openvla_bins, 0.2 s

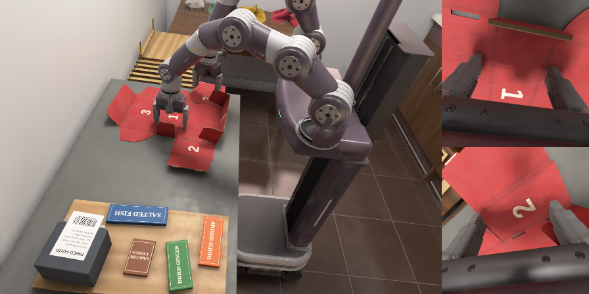R -60 -242 1234, -10 71 70, 85 42 -31, 94. L -184 -89 1107, -11 70 70, -99 -17 1, 93. Base. Camera 1636, 11 -70 -71

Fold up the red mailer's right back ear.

104 130 127 120 172 171 255 128 128 128 128 128 128 254 128 128 128
